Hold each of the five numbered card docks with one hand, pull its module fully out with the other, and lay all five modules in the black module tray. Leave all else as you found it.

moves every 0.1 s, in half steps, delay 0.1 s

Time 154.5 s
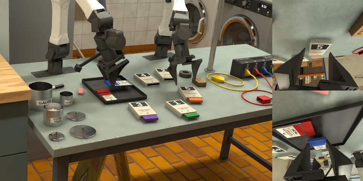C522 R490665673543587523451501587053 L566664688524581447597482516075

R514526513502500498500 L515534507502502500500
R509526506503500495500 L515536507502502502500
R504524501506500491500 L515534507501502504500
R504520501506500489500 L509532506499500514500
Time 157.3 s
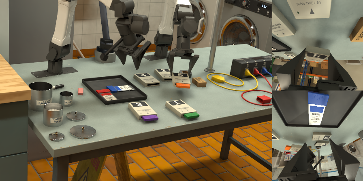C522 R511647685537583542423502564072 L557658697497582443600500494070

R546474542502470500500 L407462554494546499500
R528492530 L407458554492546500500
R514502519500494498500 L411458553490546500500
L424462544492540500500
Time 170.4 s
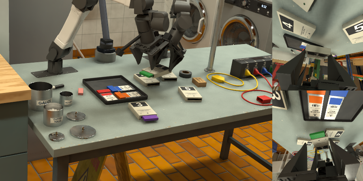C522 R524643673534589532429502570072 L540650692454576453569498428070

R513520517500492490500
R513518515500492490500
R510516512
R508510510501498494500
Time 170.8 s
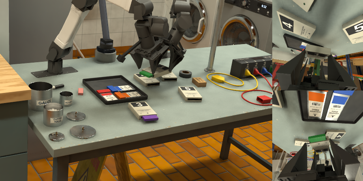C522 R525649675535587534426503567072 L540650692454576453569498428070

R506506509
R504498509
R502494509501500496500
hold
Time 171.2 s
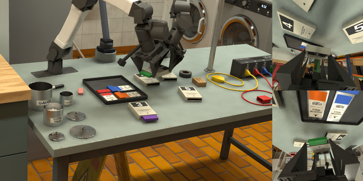C522 R526652675536587535426504567072 L540650692454576453569498428070

R503492507501500496468
hold
hold
hold
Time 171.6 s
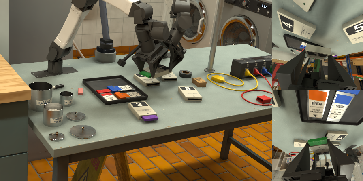C522 R526652675536586535426504567053 L540650692454576453569498428070

R497492504498500498500 L498476498493502503500
R473498480494504507500 L515486517500498498500
R446504456489508516500 L533496539510492492500
R423506437483510525500 L550506565521488488500
R404508413475514532500 L567514589529484486500
R380508390470516539500 L583522615539482481500
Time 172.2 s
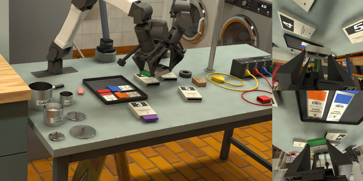C522 R525652674536587534427503568053 L541649693455576453570498429070

R358506367464518544500 L599526637545478479500
R349502353462520545500 L606528648549478479500
R343502341460522545500 L607532655551480482500
R336510342 L602540658
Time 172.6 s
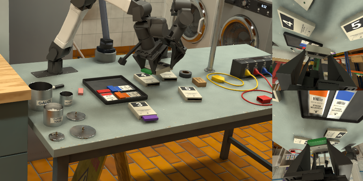C522 R525649673539585535426507567053 L543647694456574450571495430070

hold
hold
hold
R327526338449522561500 L600562668
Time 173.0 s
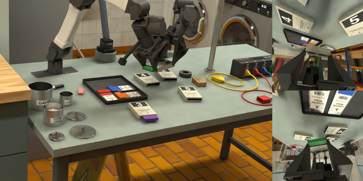C522 R526646673544581538427508568053 L544644694453570447570493429070

R322526331451522559500 L607560675
R318528324 L612562682
R346520356457518550500 L588552657557482479500
R414506433 L540528596
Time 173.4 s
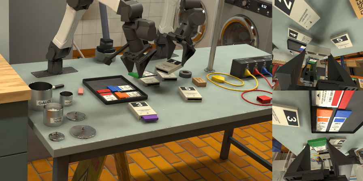C522 R509649654533591523433505574053 L557649709462582457576501435070

hold
hold
L504488509499500494500
L503486505
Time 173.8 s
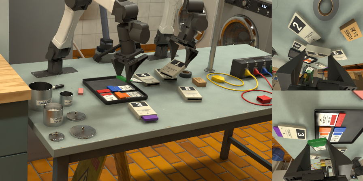C522 R503650649525595517433504574053 L559653717465587466577506436070

hold
R496498507498498502500 L498486498
R493504513500506500500 L498484471490494498500
R488510518500516498500 L496484440486486497500
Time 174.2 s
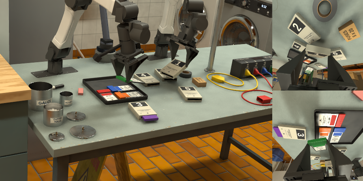C522 R502651650524596516433504574053 L560653717466588466577505437070

R486508528499526494500 L493484413482474496500
R485502534498534491500 L492490400482466498500
R481498535496538491500 L492496398484462501500
R478498528496542491500 L492500398483460503500
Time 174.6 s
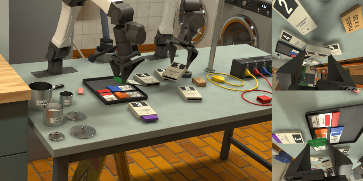C522 R499653654528595512447505585053 L558652704474585455587500450070

R474502527496542491500 L490500398483460503500
R476502528498542491500 L490496400481460502500
R478504530498542491500 L490494398481460502500
R478504530498542491500 L491494396481460502500
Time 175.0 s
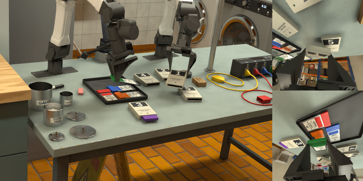C522 R495654660534594503472507596053 L557654689486582445597499475070

R478504530498542489500 L491494396481460502500
R480504529498542489500 L491494396481460502500
R480504529498542489500 L491494396481458502500
R478504528498542489500 L491496396481458502500
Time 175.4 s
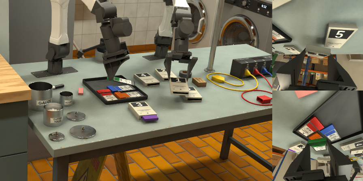C522 R490656665538592493500508600053 L555656674500578438600500500070

R476504528498542489500 L491496404484458501500
R476504528498542489500 L492498411485458501500
R478504530498542489500 L491498414487460502500
R478504530498542489500 L488502418485462501500
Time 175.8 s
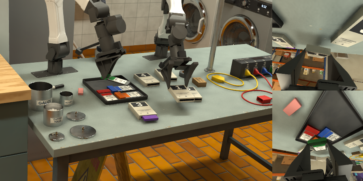C522 R485657670540590482527507596053 L554658659517574435596502527069

R478504530498542489500 L491510427485468501500
R476504530500544492500 L494524442485478501500
R471506533499544494500 L497540465492488500500
R468510534501542494500 L499548485496494499500
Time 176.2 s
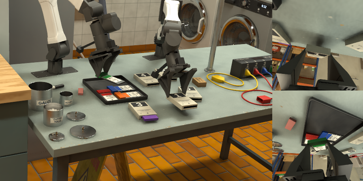C522 R481658676537588471553505585053 L552662648527571435590505542070

R466512534501542494500 L500538490496496499500
R469512532499542494500 L500524490496498499510
R469512530499542494500 L500512488
R470514528499540494500
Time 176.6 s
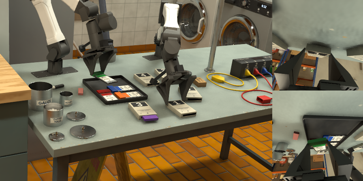C522 R476660682532587462574502567053 L552668648527571436590505543075

R473518523499536496500
R480522518498528498500
R490526510
R497526504
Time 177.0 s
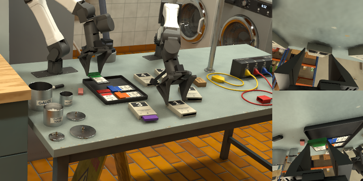C522 R472663687526586456586500550053 L552668647527571435590505543075

R502518500
hold
hold
R500504498
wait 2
R500510500498502500500 L503496496502504500500
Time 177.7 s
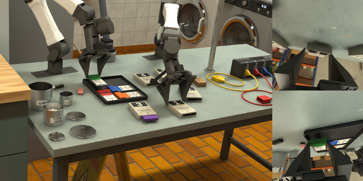C522 R472666687525586456587500550053 L552668647527571435590505543075

R499516504 L507476495502508502500
R498520508499502496500 L500448500500512502500
R500518510497502493500 L501432506496512499500
R500516510 L497436524498518498500
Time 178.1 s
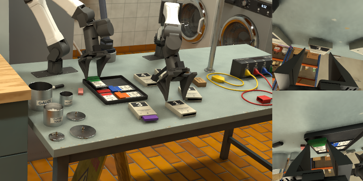C522 R471668688526586456587499549053 L552663647523571434592506539075

R498516510 L493444535499526496500
R497516505498502500500 L487452544499532496500
R495518503500502502510 L485454544497536495500
R498514502501500504506 L485458544497536495500
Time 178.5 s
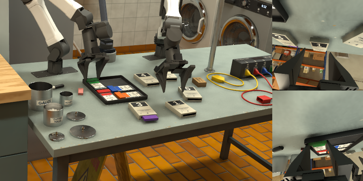C522 R471671690526586456587498549053 L550657654514572432597503523075

L486466546499534494500
R496508501500500502500 L489476545503528495500
L494484542505522497500
L498488528
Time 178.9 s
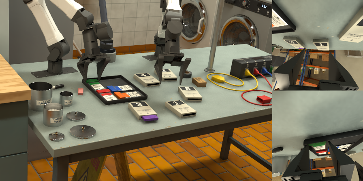C522 R471672690526586456587499549059 L547653662502573432600500503075

R496502501 L500490518
R498482500498500498500 L502490509500502500500
R503458496
R513444484500500498500
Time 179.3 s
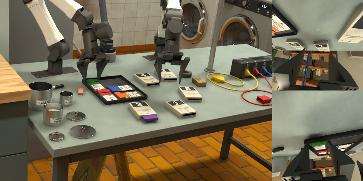C522 R470671690526586456588499548059 L547654664500574433600500500075

R530444465503500496500
R552460437501504494500
R571474412502506490516
R586480399500506488500
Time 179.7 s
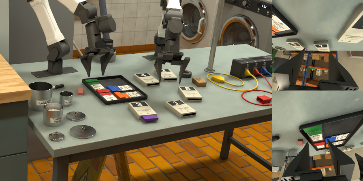C522 R476662682527586456588497547059 L547654664500574433600500500075

R588480391501506486500
R586482391501506486500
R584486389500506488500
R582488390502506490500
